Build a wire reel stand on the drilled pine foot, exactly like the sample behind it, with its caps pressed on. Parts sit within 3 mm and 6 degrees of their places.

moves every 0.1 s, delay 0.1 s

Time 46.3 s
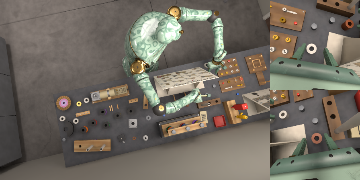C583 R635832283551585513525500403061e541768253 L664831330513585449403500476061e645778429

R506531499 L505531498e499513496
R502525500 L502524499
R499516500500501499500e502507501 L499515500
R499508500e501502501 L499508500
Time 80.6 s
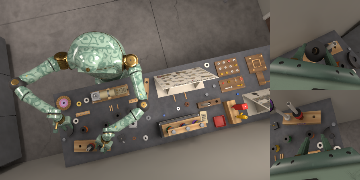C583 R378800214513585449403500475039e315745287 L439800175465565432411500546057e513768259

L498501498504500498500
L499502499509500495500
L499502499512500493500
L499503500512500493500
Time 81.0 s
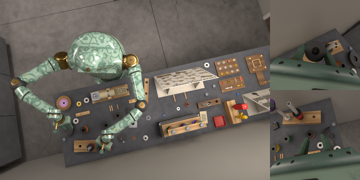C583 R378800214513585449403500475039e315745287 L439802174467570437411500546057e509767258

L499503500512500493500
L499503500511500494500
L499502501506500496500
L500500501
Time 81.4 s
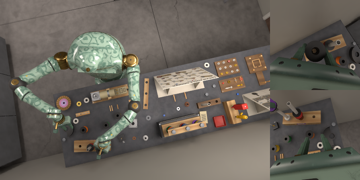C583 R378800214513585449403500475039e315745287 L438804174474584451411500546057e497765256

hold
hold
L501510501
L501523501
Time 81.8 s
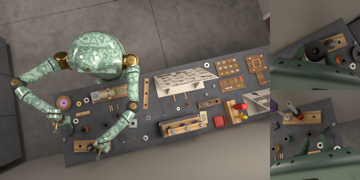C583 R378800214513585449403500475039e315745287 L438804174476585452411500546057e496764256

L500534500e502515499
L500539500e501518499
L500540501500500501500e502520500
L500536501
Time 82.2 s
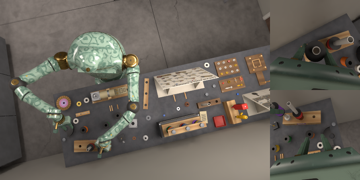C583 R378800214513585449403500475039e315745287 L438818174476585453411500546057e497771256

L501524501
L500512501
hold
L500500500
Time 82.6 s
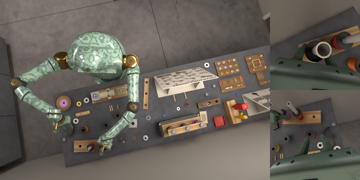C583 R378800214513585449403500475039e315745287 L439830174475585453411500546057e497777256

hold
hold
L500499500500500500517
hold
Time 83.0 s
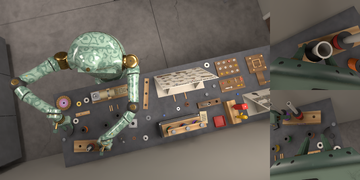C583 R378800214513585449403500475039e315745287 L439830174475585453411500546057e497777256

hold
L500500501
L502497505
L506491511
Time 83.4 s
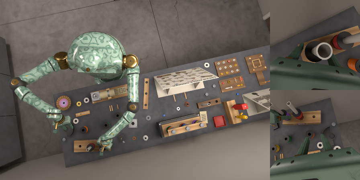C583 R378800214513585449403500475039e315745287 L439830174475585453411500546074e496777256

L511483519
L516474528
L517471529499500500487
L514472521498500501500
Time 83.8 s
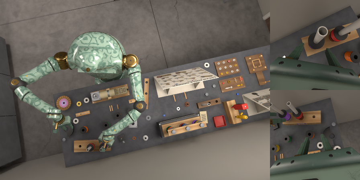C583 R378800214513585449403500475039e315745287 L444821183475584452411500546074e508772257

L513470517498500501500
L515463518497500502500e525478510
L517457520496500503500
L518456521496500503500
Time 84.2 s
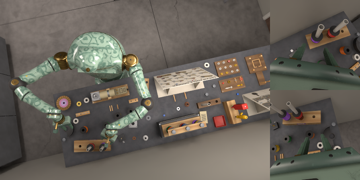C583 R378800214513585449403500475039e315745287 L449807191473581447411500545061e521765262

L518456521496500502500
L518456521495500502500
L518455521495500502500
L518455521496500503500
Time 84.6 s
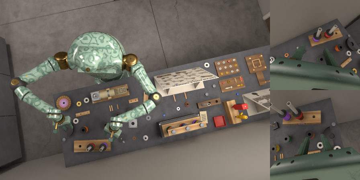C583 R378800214513585449403500475039e315745287 L457788200470575441411500545061e533757269

L516460519496500503500
L513467515497501502500
L509478510498501501500
L504489505499500500500
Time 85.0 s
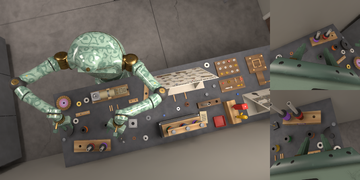C583 R378800214513585449403500475039e315745287 L463772208467570437411500546061e541751277

hold
hold
hold
B500502504
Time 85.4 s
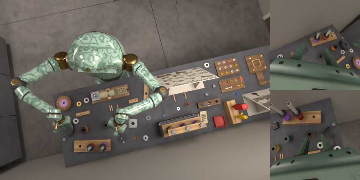C583 R378800214513585449403500475039e315745287 L464771208468570437411500545061e542750278

B498508516
B496517533
B495525548
B494531559
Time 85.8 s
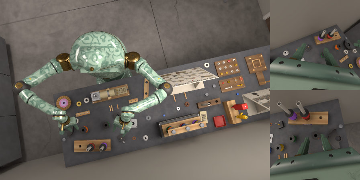C583 R393800212517585450405501469039e322745282 L479770212472570435408500539061e549750285

L501500501 B493534564
B492533564
B493530559
B495526550
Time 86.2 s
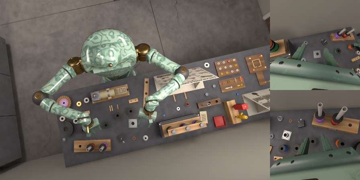C583 R436800211526585454413500451039e352745267 L520771228485570430402500521061e575750311

B496519536
B498510518
B500506511
B502510520
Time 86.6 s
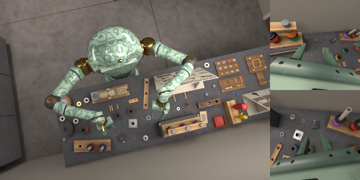C583 R456800213530585456417500444039e371745260 L539771238491570429401500512061e587750329

B503518535
B504526550
B505532560
B505534564
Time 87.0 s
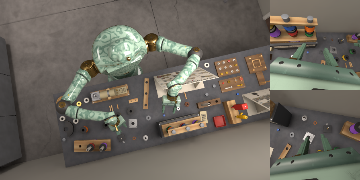C583 R484800216535585460425500434039e389745254 L563771250500570429400500500061e597750344

B504534563
B504530558
B504524547
B503517532
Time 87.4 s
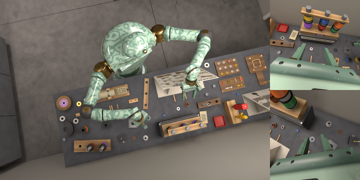C583 R525800227542585467438500421039e426745247 L596771275513570430402500481061e613750375

B501509515
B502506511
B506510523
B510518539
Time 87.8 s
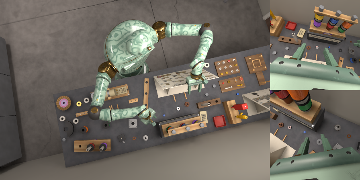C583 R536800231544585470443500418039e439745246 L604770283517570431403500476061e617750386

B514525552
B516529560
B516530564
B515529562
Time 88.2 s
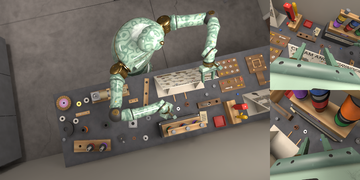C583 R572800245548585478457500410039e470745243 L631771308528570435408500460061e625750409

B514526556
B511520544
B507513528
hold
